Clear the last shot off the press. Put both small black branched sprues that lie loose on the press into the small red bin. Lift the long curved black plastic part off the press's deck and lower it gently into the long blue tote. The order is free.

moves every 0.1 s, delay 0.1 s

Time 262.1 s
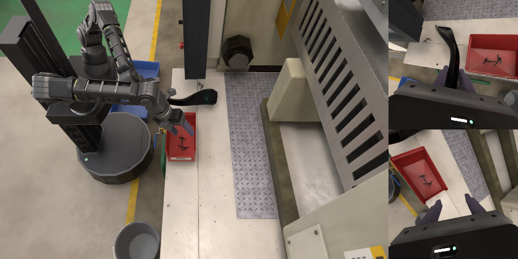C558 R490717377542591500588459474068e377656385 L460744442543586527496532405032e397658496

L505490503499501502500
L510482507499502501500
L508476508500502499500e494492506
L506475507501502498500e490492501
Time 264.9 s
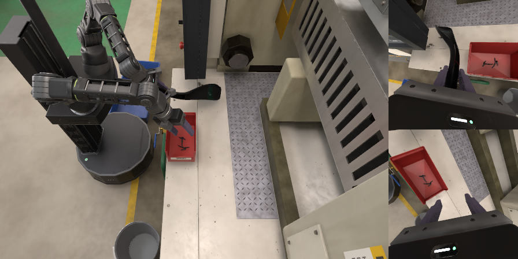C558 R490717377542591500588459474068e376656385 L464732445543586525492531405032e395654500

hold
hold
hold
hold
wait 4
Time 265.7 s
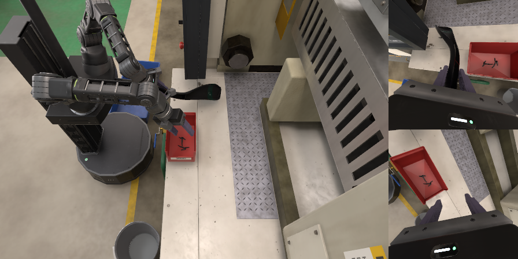C558 R490717377542591500588459474068e376656385 L464732445543586525492531405032e395654500

hold
hold
hold
hold
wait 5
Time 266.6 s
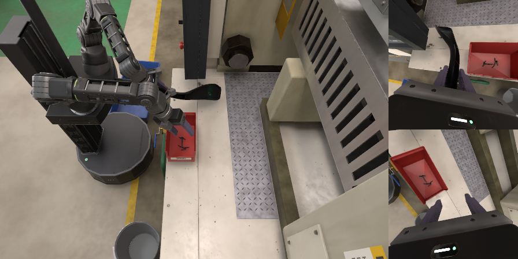C558 R490717377542591500588459474068e376656385 L464732445543586525492531405032e395654500

hold
hold
hold
hold
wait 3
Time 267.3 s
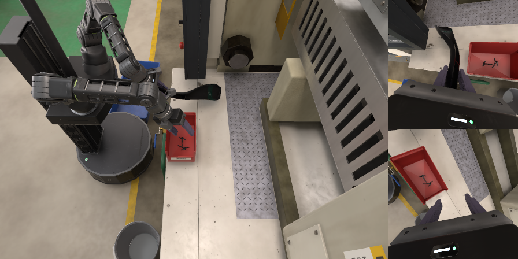C558 R490717377542591500588459474068e376656385 L464732445543586525492531405032e395654500

hold
hold
hold
hold
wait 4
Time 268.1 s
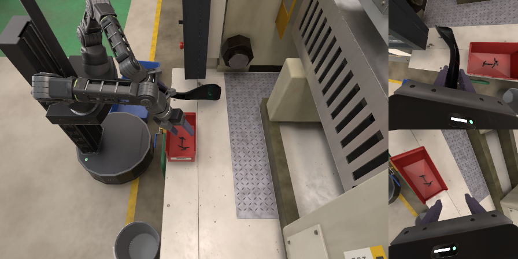C558 R490717377542591500588459474068e376656385 L464732445543586525492531405032e395654500

hold
hold
hold
hold
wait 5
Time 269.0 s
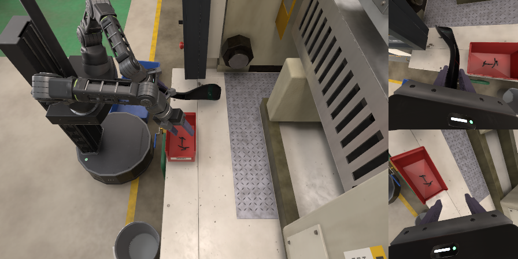C558 R490717377542591500588459474068e376656385 L464732445543586525492531405032e395654500

hold
hold
hold
hold
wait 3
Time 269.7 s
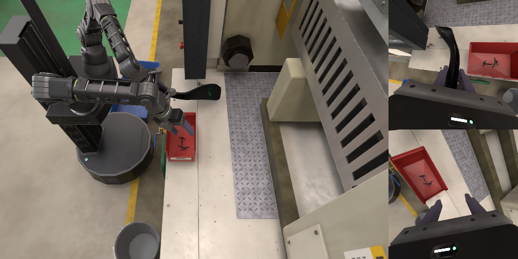C558 R490717377542591500588459474068e376656385 L464732445543586525492531405032e395654500

hold
hold
hold
hold
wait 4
